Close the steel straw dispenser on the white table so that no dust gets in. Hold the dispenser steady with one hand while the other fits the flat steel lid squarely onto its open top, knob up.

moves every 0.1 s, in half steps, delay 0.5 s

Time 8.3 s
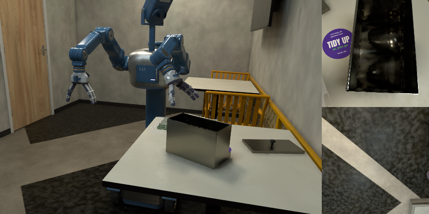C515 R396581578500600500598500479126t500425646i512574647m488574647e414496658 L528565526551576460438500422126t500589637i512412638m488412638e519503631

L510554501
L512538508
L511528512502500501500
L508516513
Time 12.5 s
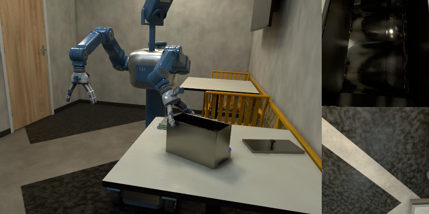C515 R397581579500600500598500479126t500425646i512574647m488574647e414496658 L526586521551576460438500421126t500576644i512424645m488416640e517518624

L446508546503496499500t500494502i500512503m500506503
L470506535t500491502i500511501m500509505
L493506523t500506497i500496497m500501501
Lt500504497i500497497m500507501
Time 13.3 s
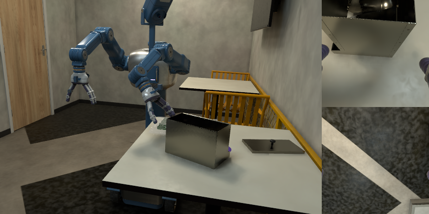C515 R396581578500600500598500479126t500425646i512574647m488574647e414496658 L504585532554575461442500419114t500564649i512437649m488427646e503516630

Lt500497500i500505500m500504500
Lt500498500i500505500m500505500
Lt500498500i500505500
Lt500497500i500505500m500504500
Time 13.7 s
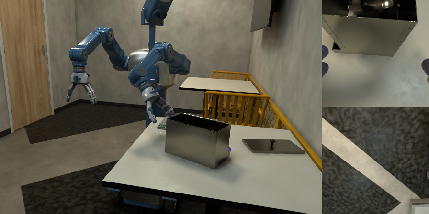C515 R396581578500600500598500479126t500425646i512574647m488574647e414496658 L504585532554575462442500418115t500567646i512436647m488433647e503516630

Lt500497500i500505500m500505500
Lt500502500i500505500m500505500
Li500505500m500505500
Li500505500m500505500
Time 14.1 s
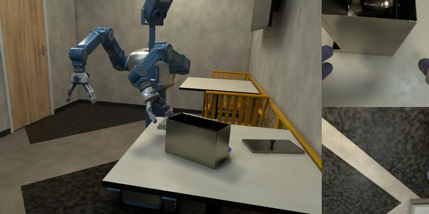C515 R396581578500600500598500479126t500425646i512574647m488574647e414496658 L504586532554575462442500418104t500562646i512442647m488439647e503517630

Li500505500m500505500
Li500505500m500505500
Li500505500m500505500
Li500505500m500505500
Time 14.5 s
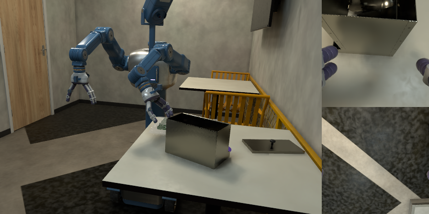C515 R396581578500600500598500479126t500425646i512574647m488574647e414496658 L504586532554575462442500418098t500561646i512448647m488445647e503517630

Li500505500m500505500
Li500505500m500505500
Li500505500m500505500
Li500505500m500505500
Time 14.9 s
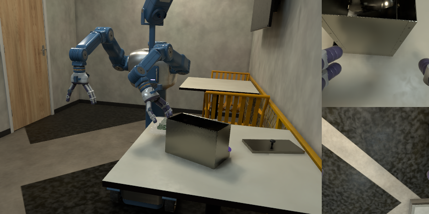C515 R396581578500600500598500479126t500425646i512574647m488574647e414496658 L504586532554575462442500418094t500563646i512453647m488450647e503517630

Li500505500m500505500
Li500505500m500505500
Li500505500m500505500
Li500505500m500505500
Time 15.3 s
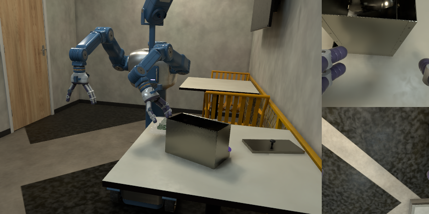C515 R396581578500600500598500479126t500425646i512574647m488574647e414496658 L504586532554575462442500418089t500563646i512458647m488455647e503517630

Li500505500m500505500
Li500505500m500505500
Li500505500m500505500
Li500505500m500505500
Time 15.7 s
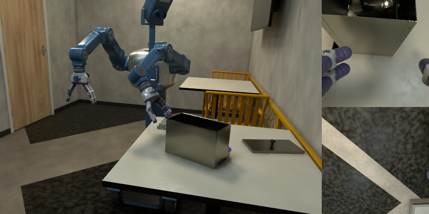C515 R396581578500600500598500479126t500425646i512574647m488574647e414496658 L504586532554575462442500418084t500563646i512464647m488461647e503517630

Li500505500m500505500
Li500505500m500505500
Li500505500m500505500
Li500505500m500505500
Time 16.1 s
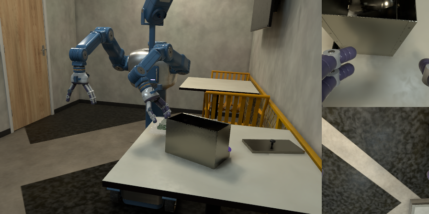C515 R396581578500600500598500479126t500425646i512574647m488574647e414496658 L504586532554575462442500418078t500563646i512470647m488467647e503517630

Li500505500m500505500
Li500505500m500505500
Li500505500m500505500
Li500505500m500505500
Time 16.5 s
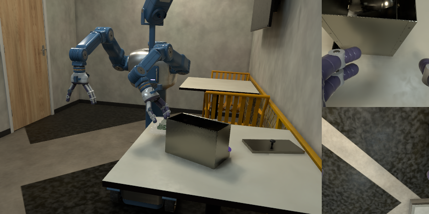C515 R396581578500600500598500479126t500425646i512574647m488574647e414496658 L504586532554575462442500418072t500563646i512476647m488472647e503517630

Li500505500m500505500
Li500505500m500505500
Li500505500m500505500
Li500505500m500505500
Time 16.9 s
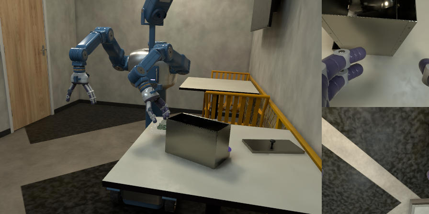C515 R396581578500600500598500479126t500425646i512574647m488574647e414496658 L504586532554575462442500418066t500563646i512481647m488478647e503517630

Li500505500m500505500
Li500505500m500505500
Li500505500m500505500
Li500504500m500505500
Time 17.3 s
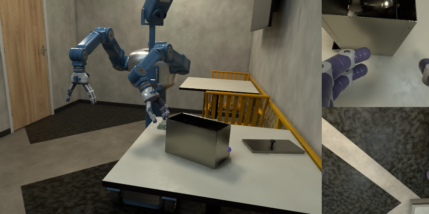C515 R396581578500600500598500479126t500425646i512574647m488574647e414496658 L504586532554575462442500418061t500563646i512487647m488484647e503517630

Lm500505500
Lt500486500i500504498m500503498
Lt500475499i500510495m500509495
Lt500488499i500501500m500502500
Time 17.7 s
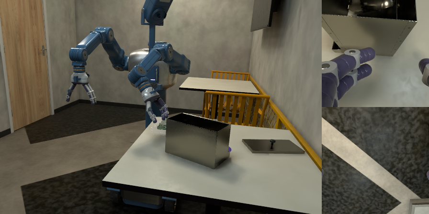C515 R396581578500600500598500479126t500425646i512574647m488574647e414496658 L504586532554575462442500418055t500563646i512493647m488489647e503517630

Lt500493500i500498502
Lt500495500
Lt500495500i500497501
Lt500495500
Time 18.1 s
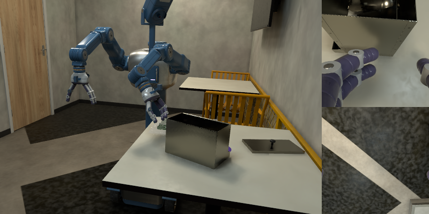C515 R396581578500600500598500479126t500425646i512574647m488574647e414496658 L504586532554575462442500418049t500561646i512496647m488494646e503517630

Lt500495500
Lt500495500
Lt500495500
Lt500495500
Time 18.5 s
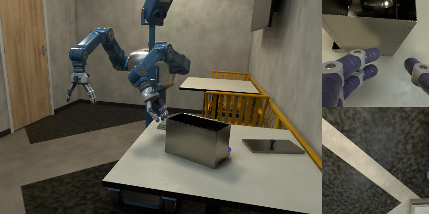C515 R396581578500600500598500479126t500425646i512574647m488574647e414496658 L504586532554575462442500418029t500543646i512497647m488496646e503517630

Lt500495500
Lt500495500
Lt500495500
Lt500495500
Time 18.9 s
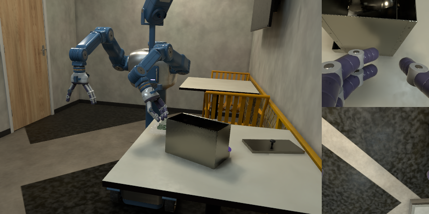C515 R396581578500600500598500479126t500425646i512574647m488574647e414496658 L504586532554575462442500418024t500537646i512496647m488496646e503517630

Lt500495500
Lt500495500
Lt500495500
Lt500495500
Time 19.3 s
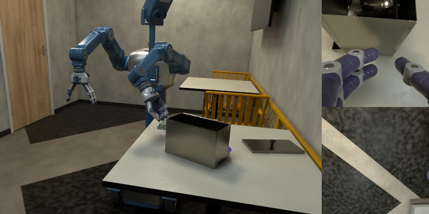C515 R396581578500600500598500479126t500425646i512574647m488574647e414496658 L504586532554575462442500418019t500532646i512496647m488496646e503517630

Lt500495500
Lt500495500
Lt500495500
Lt500495500
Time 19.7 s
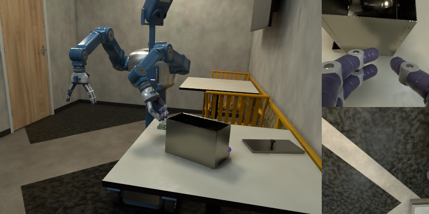C515 R396581578500600500598500479126t500425646i512574647m488574647e414496658 L504586532554575462442500418013t500526646i512496647m488496646e503517630

Lt500495500
L506500514501502498500t500501500i500486500m500486500
L507490513505510497500t500505500i500484500m500484500
L505478512510518495500
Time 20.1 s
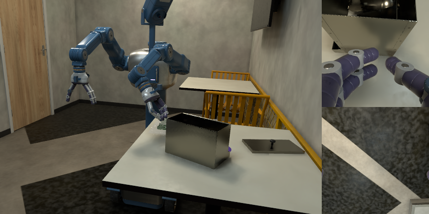C515 R396581578500600500598500479126t500425646i512574647m488574647e414496658 L504586532554575462442500418008t500521646i512496647m488496646e503517630

L507468511515526492500
L508464509518532491500
L510466507518532491500m500499500
L513468506520534490500
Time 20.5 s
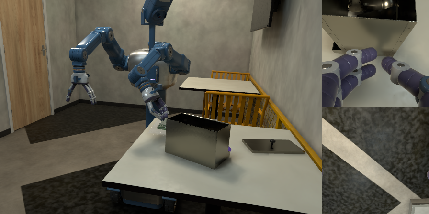C515 R396581578500600500598500479126t500425646i512574647m488574647e414496658 L504585532554575461441501419009t500517646i512491647m488490646e503516630

L515474505520534490500
L516474503518534489500
L518480504518534491500
L518482504519534491500
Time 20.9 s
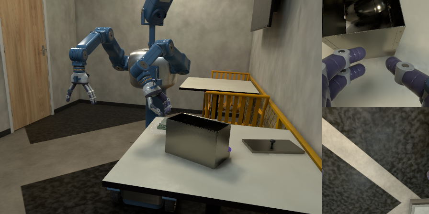C515 R396581579500600500598500479126t500425646i512574647m488574647e414496658 L505580532551576459429510430024t500521646i512480647m488480646e504511632

L518484504520534490500
L518486502518532489500
L518490502518532489500
L518494502518534491500
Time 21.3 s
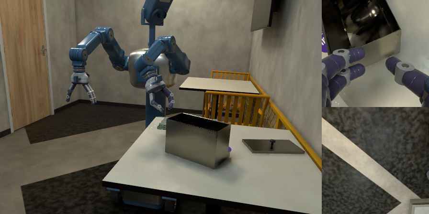C515 R396581578500600500598500479126t500425646i512574647m488574647e414496658 L507574531547578458415526454024t500521646i512480647m488480647e507506633

L518496504518534491500
L518498504518534489500
L516500503518532489500
L516502503520532490500
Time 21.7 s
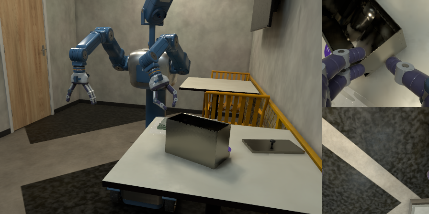C515 R396581578500600500598500479126t500425646i512574647m488574647e414496658 L511571530542581459409538480024t500521646i512480647m488480647e511503634

L513504506519532491500
L510504507518532491500
L510506509518530491500
L507508511515526492500
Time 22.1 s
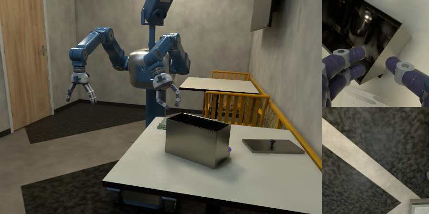C515 R396581579500600500598500479126t500425646i512574647m488574647e414496658 L514571529539583460411545509024t500521646i512480647m488480647e514502633

L505508510513520493500
L505506512508514494500
L504504514505508497500
hold
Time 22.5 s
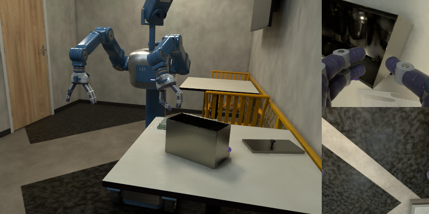C515 R396581578500600500598500479126t500425646i512574647m488574647e414496658 L516572528536586463419548535024t500521646i512480647m488480647e517504631

hold
L503504511
hold
hold
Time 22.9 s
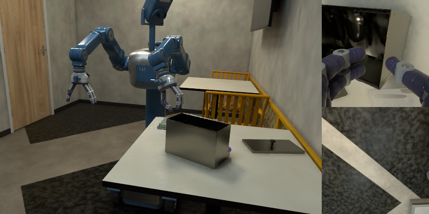C515 R396581578500600500598500479126t500425646i512574647m488574647e414496658 L517573528535587465427548549024t500521646i512480647m488480647e518505630

L505518512
L505534510498500499500
L505550510
L504556508499500497500
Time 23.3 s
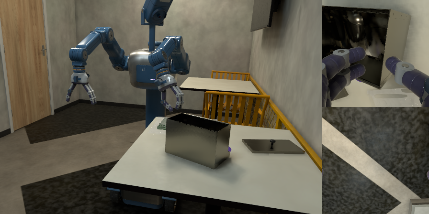C515 R396581579500600500598500479126t500425646i512574647m488574647e414496658 L517573528534587466427548549024t500521646i512480647m488480647e518505630

L504550508
L502538507498500499500
L501526509
L503514509
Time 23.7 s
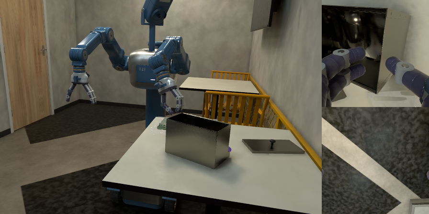C515 R396581579500600500598500479126t500425646i512574647m488574647e414496658 L517576528534587465427548549024t500521646i512480647m488480647e518506629

L503506509
hold
hold
L500498508t500495500i500505500m500505500
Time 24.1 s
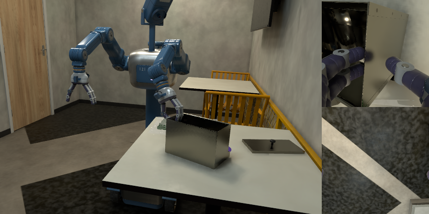C515 R396581578500600500598500479126t500425646i512574647m488574647e414496658 L517587528535587465428549549024t500521646i512480647m488480647e517510628

L496498511
L489498513498498499500t500495500i500505500m500505500
L484498516t500496499i500503499m500503499
L476498522500498500500t500491497i500507498m500507498
L467498525t500499500i500504499m500504499
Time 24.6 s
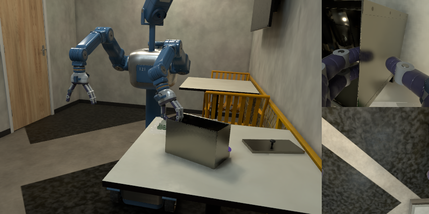C515 R396581578500600500598500479126t500425646i512574647m488574647e414496658 L517589528535587465428549549024t500521646i512480647m488480647e517511627

L460496527500498500500i500506499m500506499
L462496526i500506499m500506499
L475496519i500508498m500509498
Lt500501500i500510496m500509497
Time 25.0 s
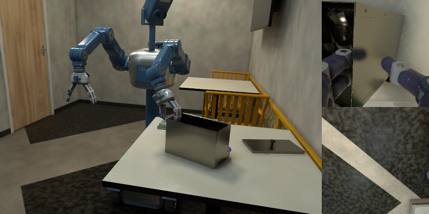C515 R397581578500600500598500479126t500425646i512574647m488574647e414496658 L515589529536586464427550547017t500516645i512482648m488482647e516510628

Li500512496m500509497
Li500511496m500508497
Li500510496m500507497
Li500510496
